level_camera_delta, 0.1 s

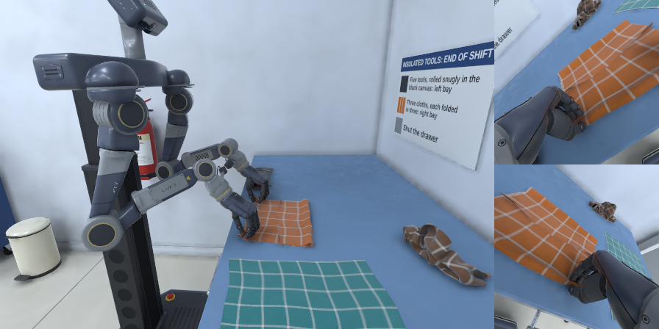R -21 447 729, 1 100 3, 98 -1 -19, 7, tips 15 35 125, 21 56 126, 4 57 125, -13 56 122, -27 58 110. L 24 447 956, -1 100 -3, -98 0 19, 9, tips 15 -32 124, 21 -56 126, 4 -57 125, -13 -56 122, -27 -59 110. Base. Camera 1282, -1 30 95, 100 4 0

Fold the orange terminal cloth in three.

R502500500500500500493t500505500i500494500m500496500r500495500l500494500 L502501500500500500491t500494500i500506500m500504500r500505500l500506499 B500500500
